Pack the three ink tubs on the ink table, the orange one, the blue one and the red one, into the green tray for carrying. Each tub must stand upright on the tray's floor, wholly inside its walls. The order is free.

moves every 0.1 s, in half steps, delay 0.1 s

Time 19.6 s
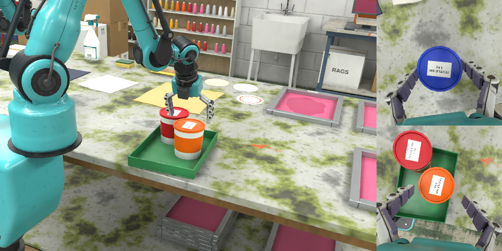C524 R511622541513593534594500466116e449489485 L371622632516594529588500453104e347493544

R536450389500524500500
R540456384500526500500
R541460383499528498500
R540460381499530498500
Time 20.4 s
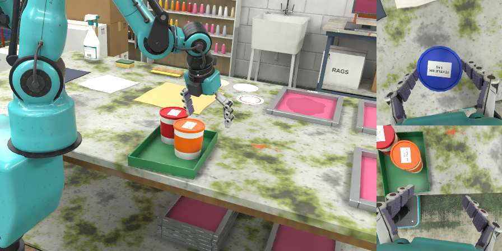C524 R524608503522593529579500439116e435484470 L371620633516594530588500453104e346493543

R519482445499514498500
R510488467
hold
hold
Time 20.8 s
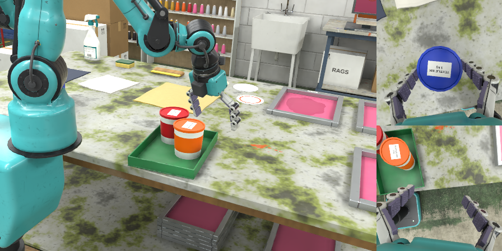C524 R526606497524593528576500434116e434484469 L371620633516594530588500453104e346493543

hold
hold
L510490487502504499500
L525488473502508499500
L547484456502512499500
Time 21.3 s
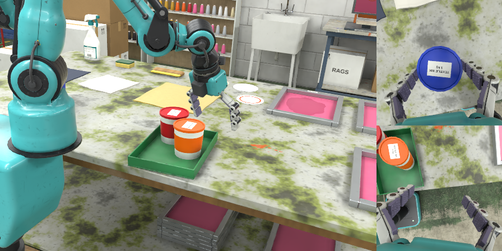C524 R526606497525593527575499434116e434484469 L372620632517594530588500452104e346492542

L567482439500516500500
L584478425500522500500
L595478414500528500500
L601478408500530500500
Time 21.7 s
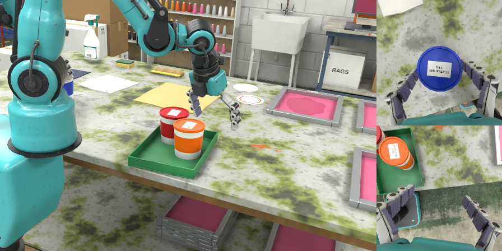C524 R526606497525593527575499434116e434484469 L387618620519594528581501441104e350490535

L604478405499532498500
L604476405500532497500
L603476408500532497500
L602476406500532497500
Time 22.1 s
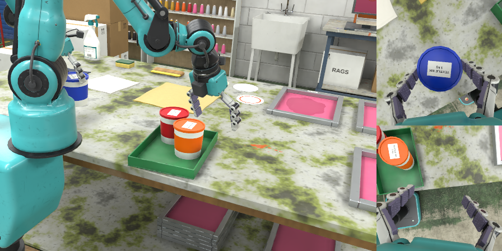C524 R526606497525593527575499434116e434484469 L405615604524594524568501427104e353487527

L602478406499534498500
L602478406499534498500
L603478408499534498500
L605476407499534498500
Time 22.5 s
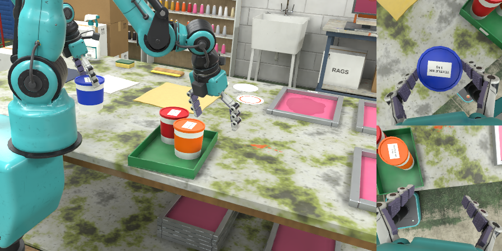C524 R526606497524593527575499434116e434484469 L423613588528594519553501415104e355486522

L605476407499534498500
L602476406499534498500
L602476406498532497500
L603476408498532497500
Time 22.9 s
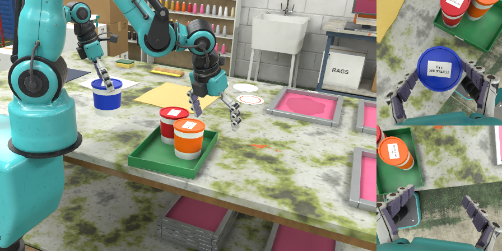C524 R526607496524593527575499434116e434484469 L442610572531594513535501406104e359487518

L603476408500530497500
L603476408500530497500
L603476408499528498500
L603476408499528498500
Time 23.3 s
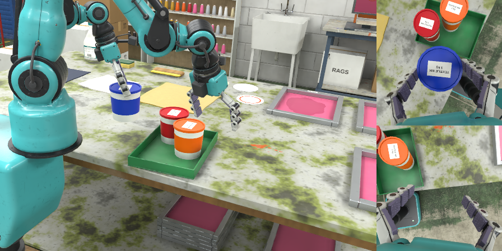C524 R527607496524593527575499434116e433484469 L460607557533594507518501402104e365488516

L602476409499526498500
L595478414499524498500
L584478423499520498500
L567482439500516497500
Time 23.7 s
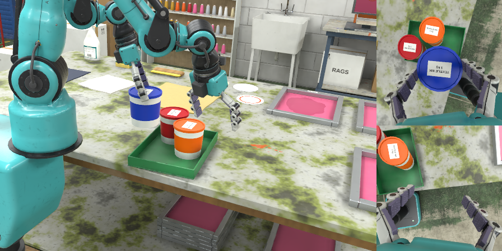C524 R527607496524593527575499434116e433484469 L477605542534594502503501400104e373490514

R496496498 L547484456500512497500
L525486476
hold
L499490496
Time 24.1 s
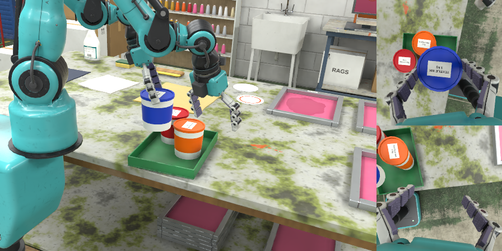C524 R527607496524593527575499434116e433484469 L484604536534594500498501400104e376492513

L498492497499500498500
hold
hold
hold
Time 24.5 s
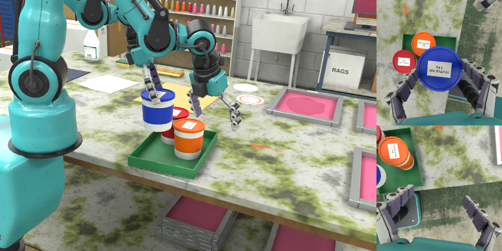C524 R527607496524593527575499434116e433484469 L484604536535594500498500400104e376492513

hold
L493504500500500500500
L491522502
L491548502
L494568502
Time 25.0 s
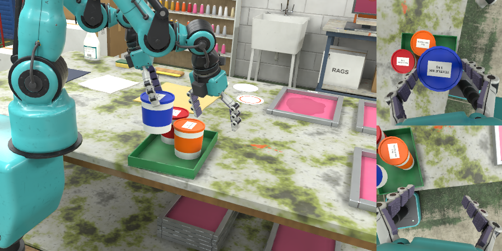C524 R526607496524593527575499434116e433484469 L483607536535594499498500400104e377492513

L496586501501500502500
L494594499
L494586499
L493570498
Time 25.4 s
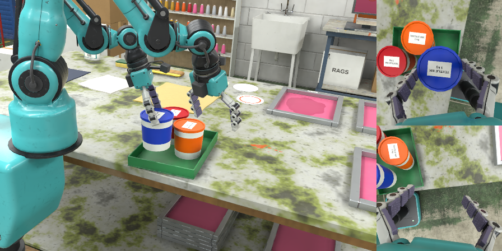C524 R527607496524593527575499434116e433484469 L483626537534594500498501400104e389500517

L493550498
L496534498
L496518498
L497510500500500500512
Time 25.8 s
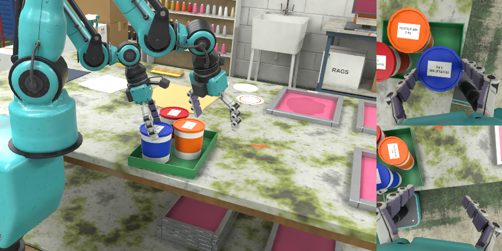C524 R526607496524593527575499434116e433484469 L483634537534594500498501400104e394505518

L496502498
hold
hold
L497496500
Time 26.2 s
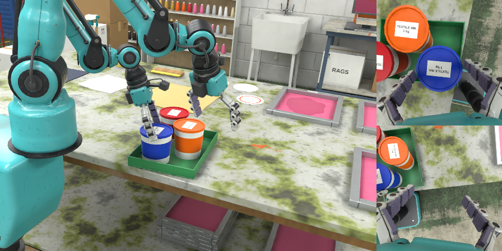C524 R526607496524593527575499434116e433484469 L483635536534594500498500400116e395505518

L494484499
L490470500
L482448499
L472430499
L460412500
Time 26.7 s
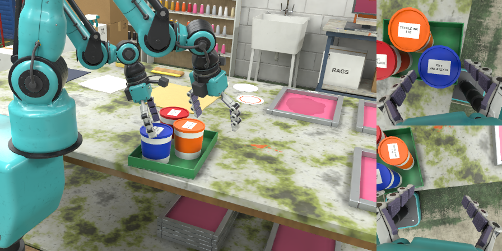C524 R526607496524593527575499434116e433484469 L482629537534594500498500400116e389500517

L452404499
L450406501
L452416499
L462434499
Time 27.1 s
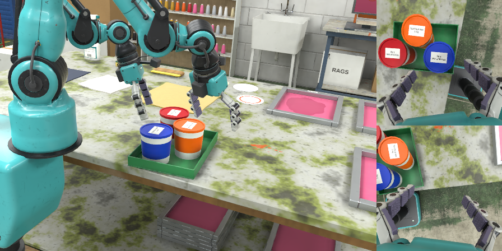C524 R526607496524593527575499434116e433484469 L475616537534594500498500400116e378493515

L472452499
L483470501
hold
hold
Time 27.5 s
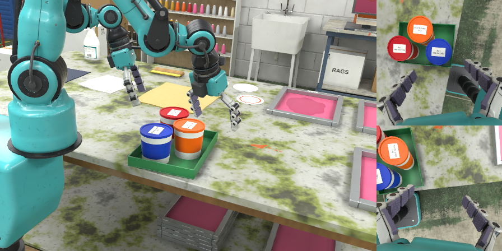C524 R526607496524593527575499434116e434484469 L470606537534594500498500400116e368488512

hold
hold
hold
hold
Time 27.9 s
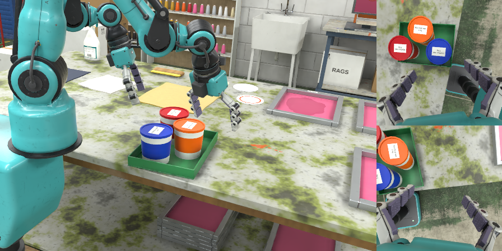C524 R526607496524593527575499434116e434484469 L470606537534594500498500400116e368488512

hold
hold
hold
hold
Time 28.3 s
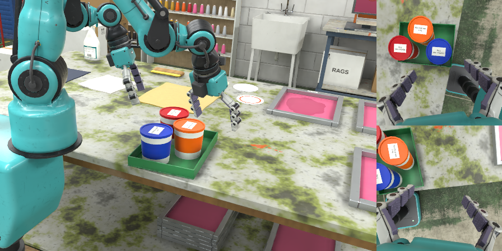C524 R526607496524593527575499434116e434484469 L469606537534594500498500400116e368488512

done
